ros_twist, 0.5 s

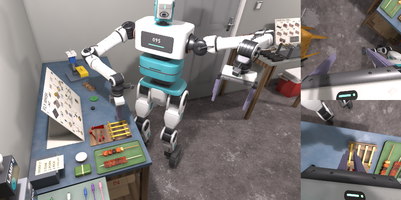R 448 -76 65, 0 0 -100, 69 73 0, 20. L 351 472 325, 0 0 -100, 0 -100 0, 128. Base. Camera 1170 453 871, -72 -33 -60, -45 89 5

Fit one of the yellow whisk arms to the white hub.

right_twist: {linear: {x: 0.003, y: 0.002, z: -0.016}, angular: {x: 0.00, y: 0.00, z: 0.00}}
right_gripper: {position: 0.020}
left_twist: {linear: {x: 0.000, y: 0.000, z: 0.000}, angular: {x: 0.00, y: 0.00, z: 0.00}}
left_gripper: {position: 0.128}
cmd_vel: {linear: {x: 0.000, y: 0.000}, angular: {z: 0.000}}
